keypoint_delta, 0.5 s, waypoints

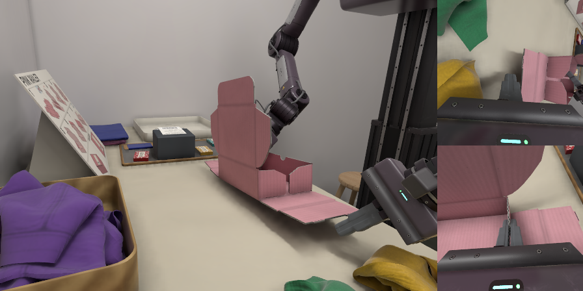R 54 251 729, -67 63 -38, -37 16 92, 2. L 213 242 397, -56 73 38, -30 -61 73, 0. Base. Camera 290, 1 27 96, 100 -4 0

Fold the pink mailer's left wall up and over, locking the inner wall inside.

R506511494495507517498502509 L489485524491479525511520475 B500500500
